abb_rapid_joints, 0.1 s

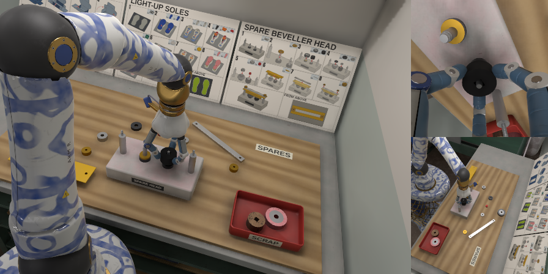R joints -29 13 -44 117 11 55 39, 427 -69 101, 0 0 -100, 49 -87 0, 38, tips 0 -27 146, 23 13 146, -24 14 146. Torso joints 487. Base. Camera -146 -237 721, 73 10 -67, 25 -96 13
MoveAbsJ [-28.9,12.6,-44.3,116.8,11.0,54.6,39.3], vmax, fine, tool0;
g_MoveTo 38.1;
Set_thumb [0.0,-26.9,146.2];
Set_index [23.2,13.4,146.3];
Set_middle [-23.9,13.6,146.1];
Set_torso [487.3];
Set_base [0.0,0.0,0.0];

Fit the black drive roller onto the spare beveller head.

MoveAbsJ [-28.3,13.5,-43.9,117.6,12.0,53.0,38.4], vmax, fine, tool0;
g_MoveTo 22.8;
Set_thumb [0.0,-13.6,141.1];
Set_index [6.2,3.2,138.3];
Set_middle [-7.5,3.8,138.9];
Set_base [0.0,0.1,0.0];
